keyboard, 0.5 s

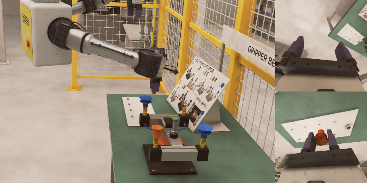R 123 604 1734, 0 100 1, 11 1 -99, 36. L -1 312 2215, 0 100 0, 45 0 -89, 94. Camera 740, 2 34 94, 100 -6 0

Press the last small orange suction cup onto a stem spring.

R> d37 r34 s101 x36
